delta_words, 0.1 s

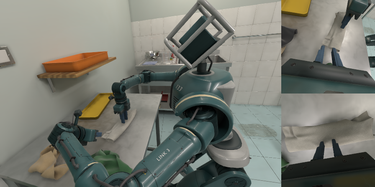R -147 470 654, 0 100 -1, 38 1 93, 26. L -260 426 493, 20 67 72, 96 0 -27, 24. Base. Camera 1330, -4 42 91, 99 10 0

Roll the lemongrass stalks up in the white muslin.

R left 21 up 4 away 3 tipaway 0 L right 0 B500500500
